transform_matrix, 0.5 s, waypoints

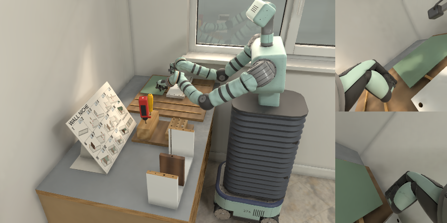R 647 -337 72, 24 -28 -93, 48 -80 36, 0, tips 18 37 67, 14 41 105, 5 37 63. L 647 -38 76, 24 -27 -93, -96 10 -28, 0, tips 18 -37 67, 14 -41 105, 5 -37 63. Base. Camera 184 1519 912, 22 -82 -52, -97 -25 -2
right matrix: 0.844 0.478 0.244 0.647 0.532 -0.800 -0.277 -0.337 0.063 0.363 -0.930 0.072; gripper: 0.000; thumb: 0.018 0.037 0.067; index: 0.014 0.041 0.105; middle: 0.005 0.037 0.063
left matrix: -0.167 -0.955 0.243 0.647 -0.957 0.098 -0.272 -0.038 0.236 -0.278 -0.931 0.076; gripper: 0.000; thumb: 0.018 -0.037 0.067; index: 0.014 -0.041 0.105; middle: 0.005 -0.037 0.063
base: 0.000 0.000 0.000

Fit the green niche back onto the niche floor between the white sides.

left matrix: -0.177 -0.953 0.245 0.655 -0.957 0.109 -0.270 -0.038 0.230 -0.282 -0.931 0.073; middle: 0.005 -0.036 0.064
